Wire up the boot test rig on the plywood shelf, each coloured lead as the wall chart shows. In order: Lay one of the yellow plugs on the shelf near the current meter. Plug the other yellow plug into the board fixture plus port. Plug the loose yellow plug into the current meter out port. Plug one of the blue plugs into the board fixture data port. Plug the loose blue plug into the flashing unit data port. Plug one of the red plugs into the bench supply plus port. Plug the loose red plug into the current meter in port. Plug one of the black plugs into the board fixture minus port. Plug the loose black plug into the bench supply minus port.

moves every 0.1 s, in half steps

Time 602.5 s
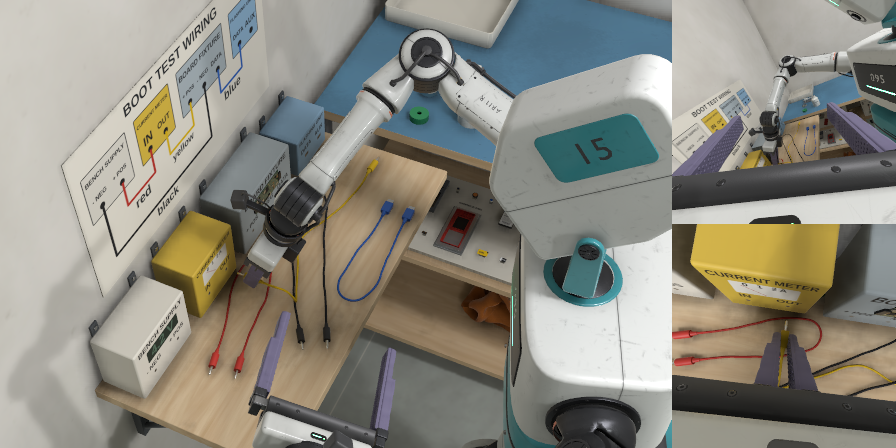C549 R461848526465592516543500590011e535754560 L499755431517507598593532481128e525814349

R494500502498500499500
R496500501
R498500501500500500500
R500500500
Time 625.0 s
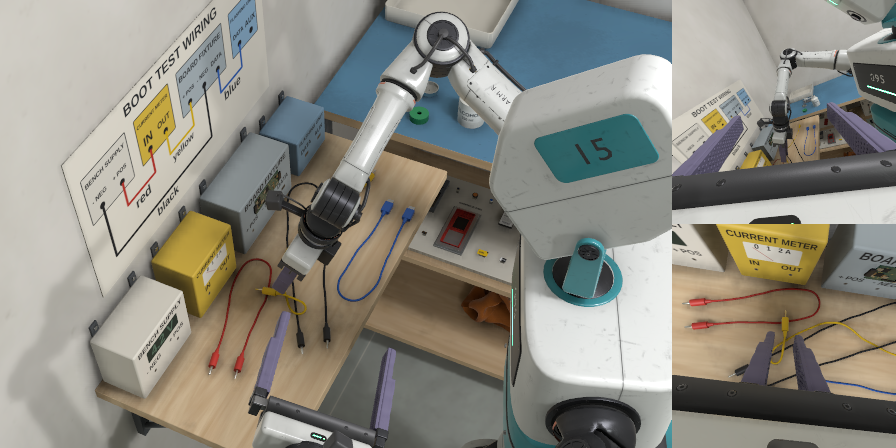C549 R475840519465592517544500590029e540747562 L499755431517507598593532481128e525814349

R498492521503504503500
R498488530503506503500
R495482539503510503500e517486508
R495478547506512505500e518482505
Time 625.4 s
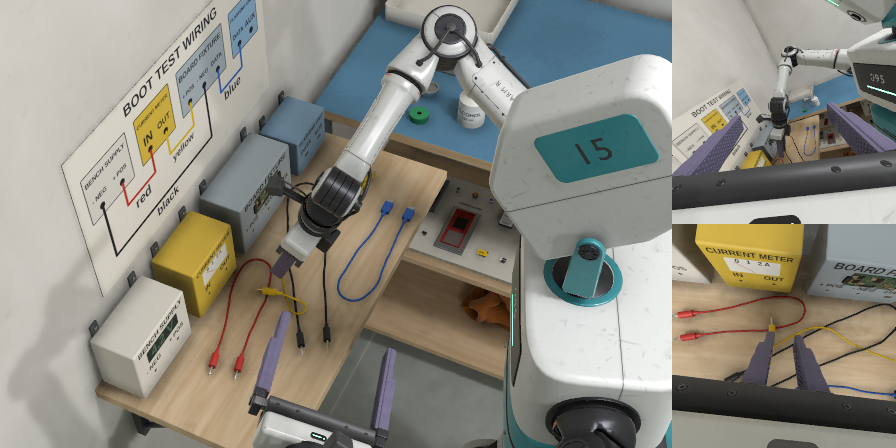C549 R474837526464591522549499587029e543746564 L499755431517507598593532481128e525814349

R497476553506512505500e521482506
R499472561506514505500e526480511
R502468568506518507500e531478512
R505466574506520507500e535478513
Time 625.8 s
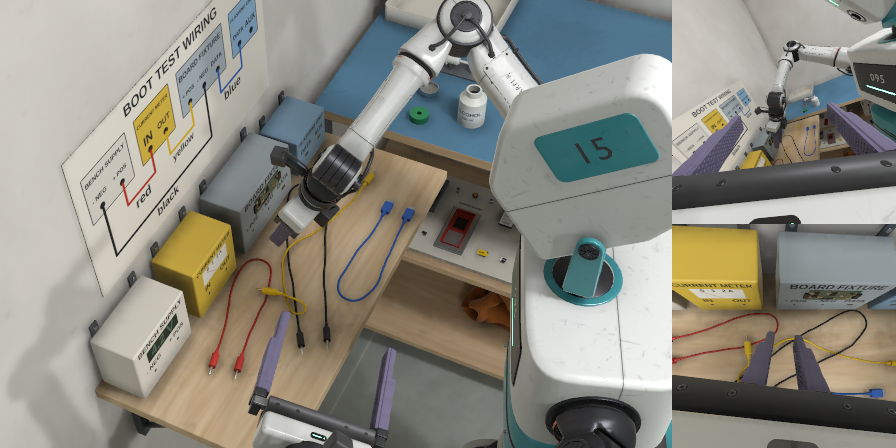C549 R475831540463588530559498581029e549741566 L499755431517507598593532481128e525814349

R507462579506522507500e539478513
R511460585507522508500e542480515
R517458587507524508500e547480517
R524458589505526509500e551482516
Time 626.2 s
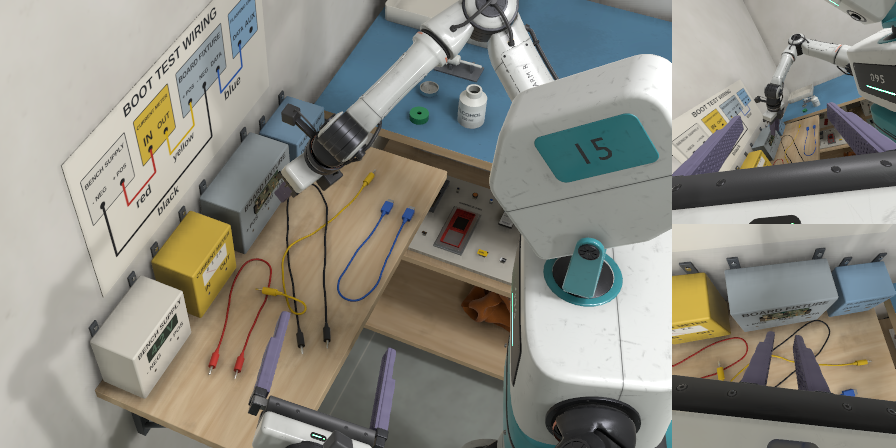C549 R478822558464584539572499569029e559737570 L499755431517507598593532481128e525814349

R529458591502528508500e555484517
R536460592500530508500e557488516
R541462590501530510500e560492518
R547468586499532511500e561496517
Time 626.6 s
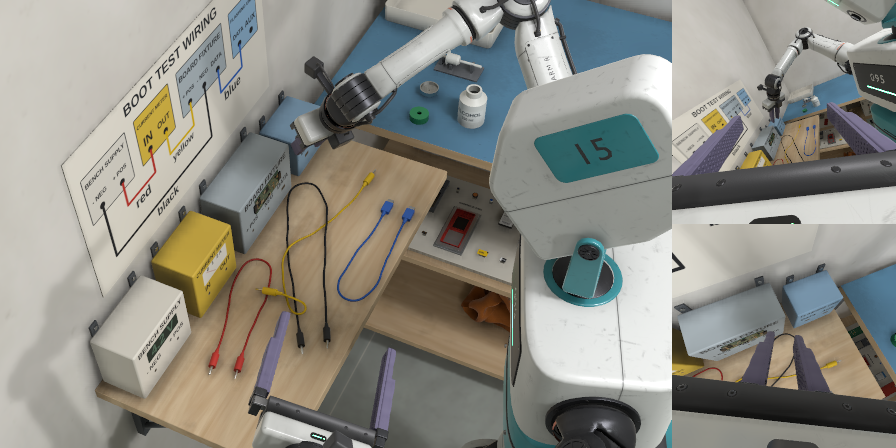C549 R486814578467582547585505552029e572735574 L499755431517507598593532481128e525814349

R551474581497532509500e561502517
R556480575494532508500e564508519
R558486570492530509500e564512519
R560496561490530509500e561518517
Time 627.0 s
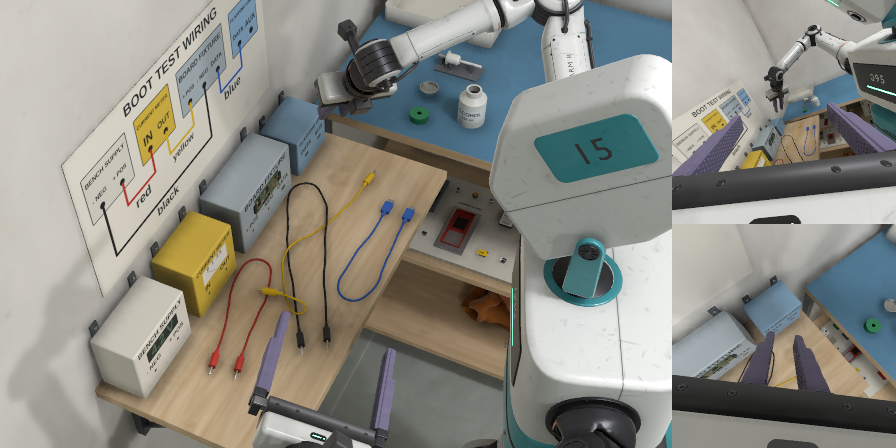C549 R498810594472583548594514530029e586737579 L499755431517507598593532481128e525814349

R559504551488530508500e557524516
R556514542486528508500e553532518
R552522535483528507500
R550530529481528506500
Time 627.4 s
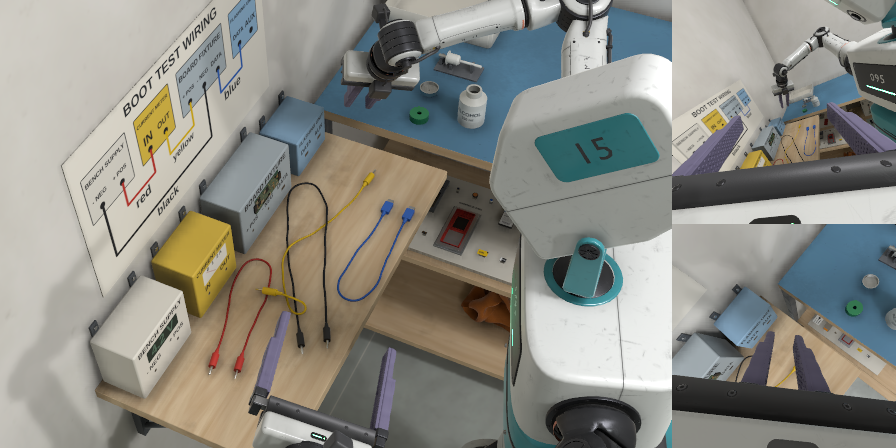C549 R510814603476587543597523508029e599744583 L499755431517507598593532481128e525814349

R551538523478530504500e538548516
R548546515476530503500e532556518
R540552507475528501500e524556516
R532554495477524499500e515556514
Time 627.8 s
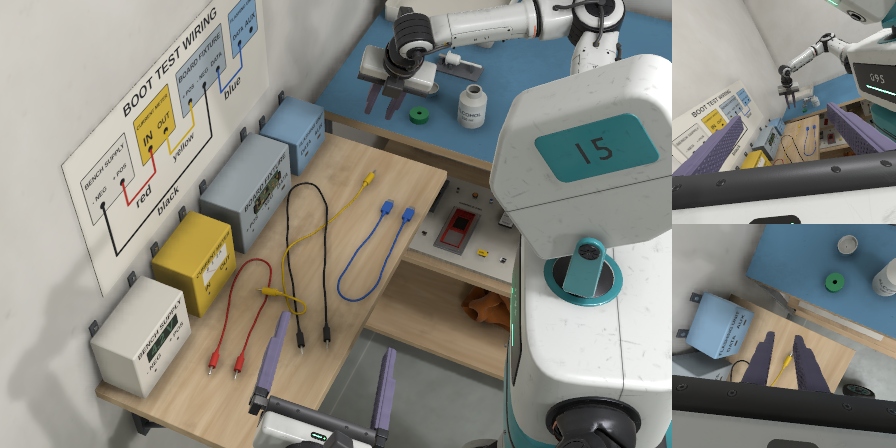C549 R519824605482593531595524483029e606755586 L499755431517507598593532481128e525814349

R522556483477522499500e506560515
R513554473476518497500e500560515
R506552465476514497500e493558512
R498548459478512496500e484554511
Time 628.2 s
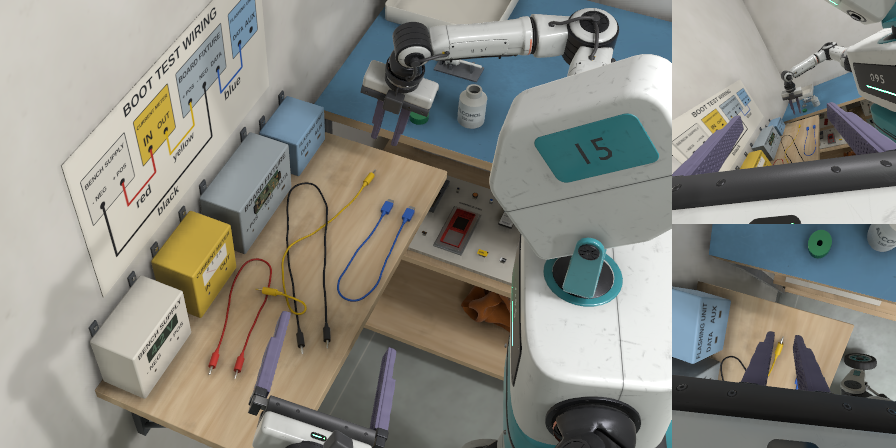C549 R522835599486598515592518467029e607768589 L499755431517507598593532481128e525814349

R491542457479508494500e474546510
R486536452481506493500e465538510
R481530449483504492500e464532506
R479522452487502491500
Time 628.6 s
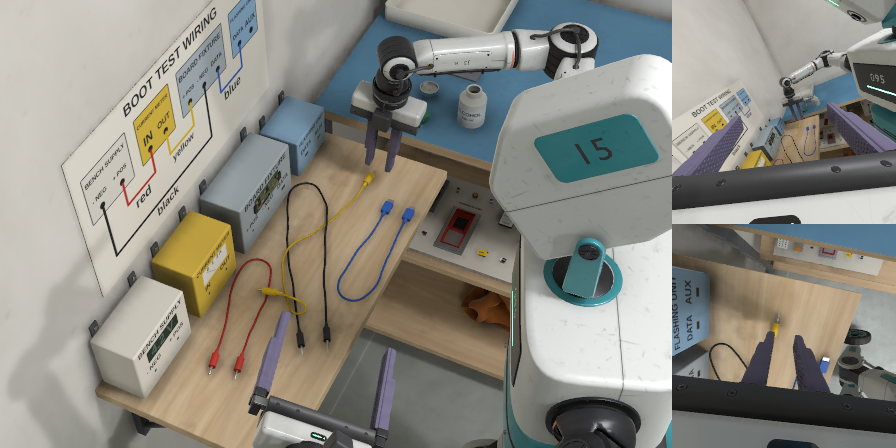C549 R518843588492600502592508461029e600776591 L499755431517507598593532481128e525814349

R480516454489500493500
R478510454491498492500e459514502 Le500502500
R479504458495498491500e455506503
R475496459499498490500e448496499 Le500500500
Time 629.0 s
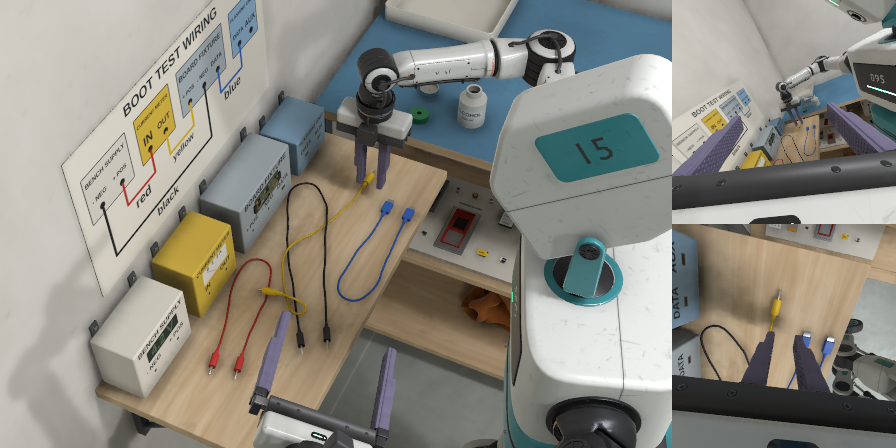C549 R514844579498600497592501462029e591780591 L499755431517507598593532481128e525814349

R478492469501498489500e452492500
R483488478503498491500e459486496 Le500500500
R487484483506498492500e463482494
R486478489508498493500e465478494 Le501500498
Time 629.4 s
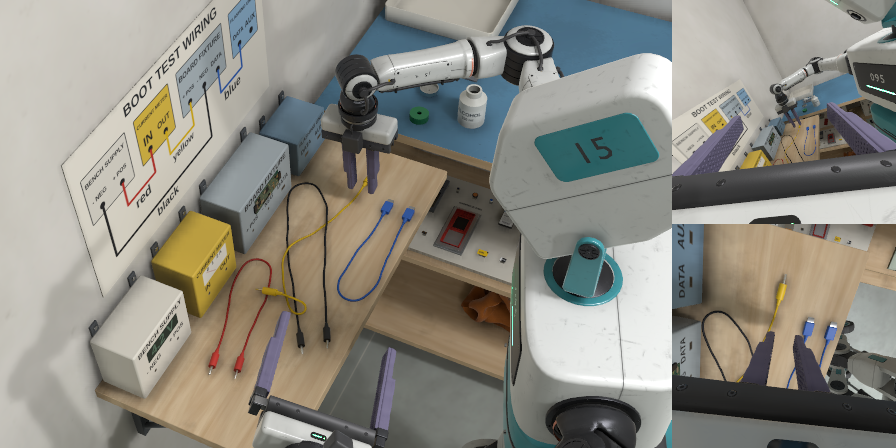C549 R510841574505600501593496463029e581777590 L499755431517507598593532481128e525814349

R489478493510498493500e469472493
R491474498510500493500e471470492
R493470504512502492500e472468492
R494468508513504494500e476466490
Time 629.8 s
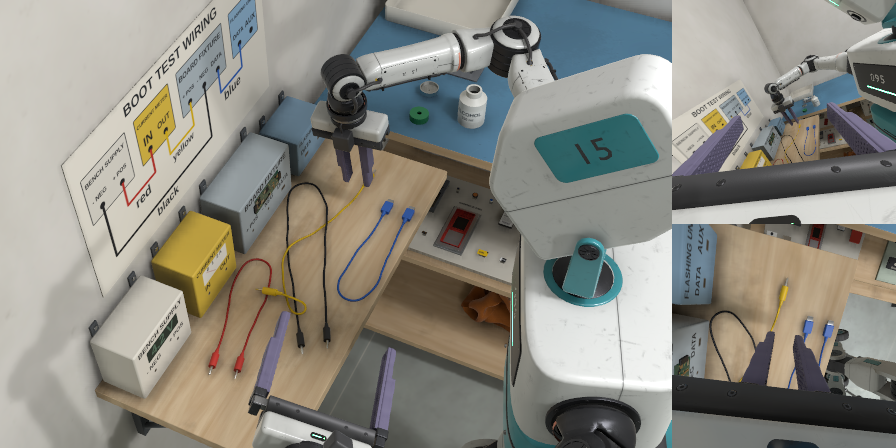C549 R508835575511599510592494462029e574771589 L499755431517507598593532481128e525814348

R497468511513504494500e478466490
R498468515513504496500e485466490
R501468516513504496500e486464489
R501466516513506496500e491466490
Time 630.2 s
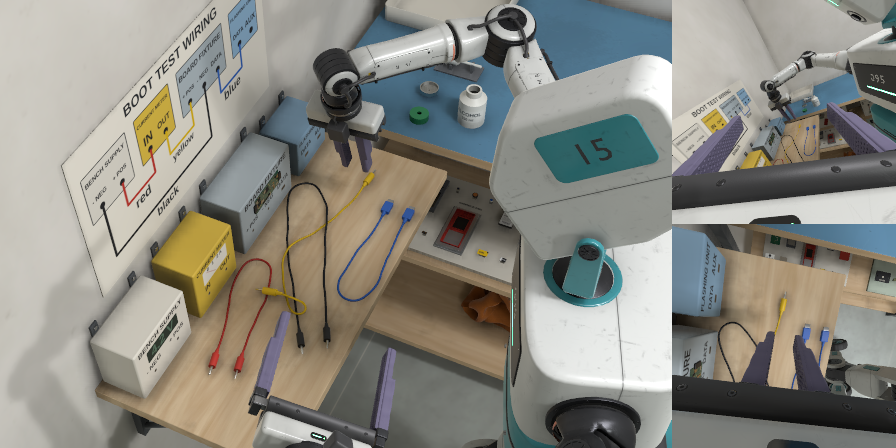C549 R508828578514597519591495458029e571763587 L499755431517507598593532481128e525814348

R501466518513506496500e491470490
R503470518513506496500e495472491
R505472517512506498500e498474492
R505472515510504499500e498476492
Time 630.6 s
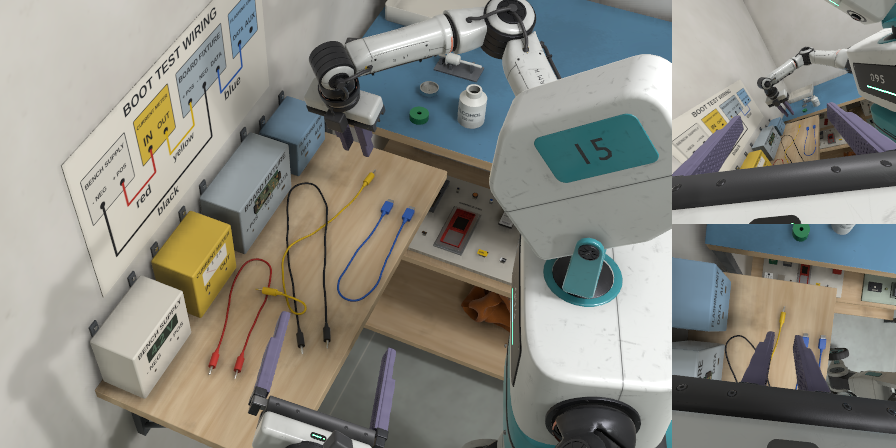C549 R509822582517595527589497454029e570757585 L499755431517507598593532481128e525814348

R505474515510504499500e500476492
R504478513508506500500e500478492
R503482510506504498500
R504486507504502499500
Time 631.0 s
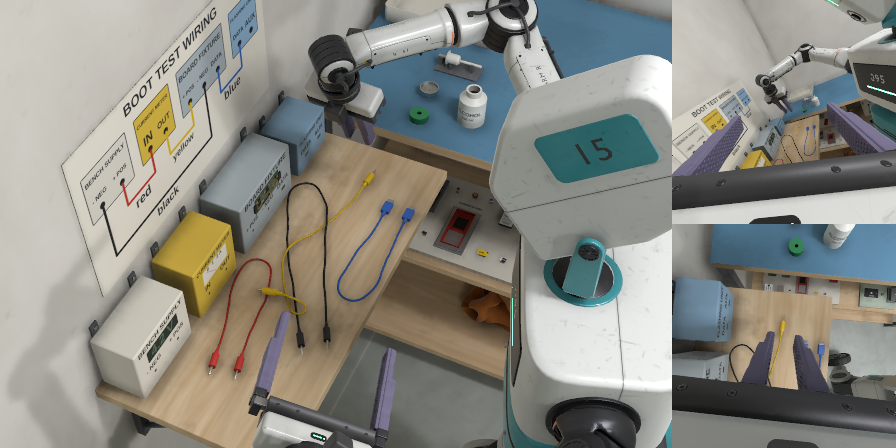C549 R510817584519593531587499451029e570753583 L499755431517507598593532481128e525814348

R504490507504502499500
hold
R501498502
hold
hold
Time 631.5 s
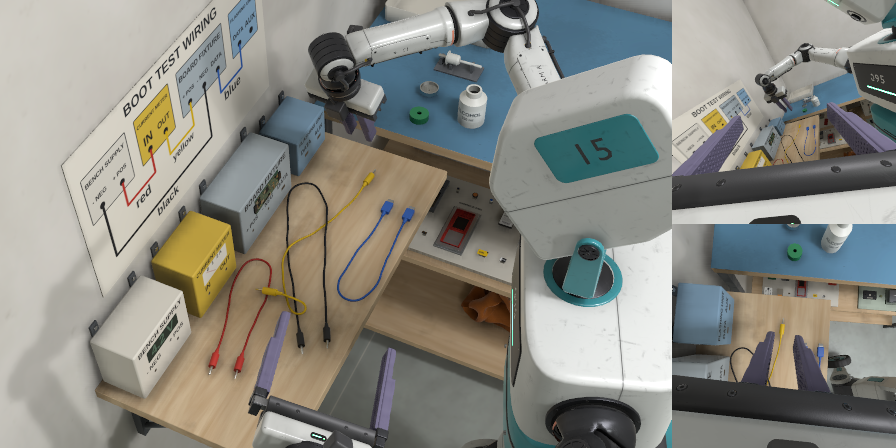C549 R510816585519593533587500450029e570752583 L499755431517507598593532481128e525814348

R501512502
R501528504
R505552509
R506570513e506534513
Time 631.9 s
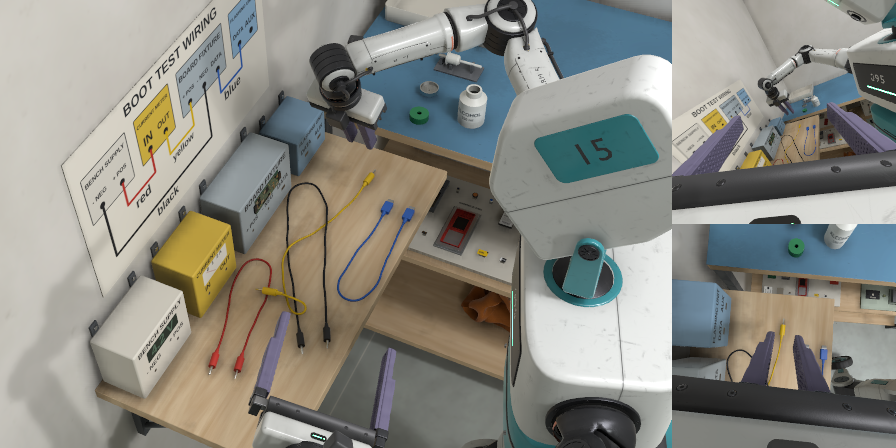C549 R511824586519593533587499450029e570755584 L499755431517507598593532481128e525814348

R508582514e507550517
R508586514501500502500e506548515
R508584514e505542511
R508580514e502538508
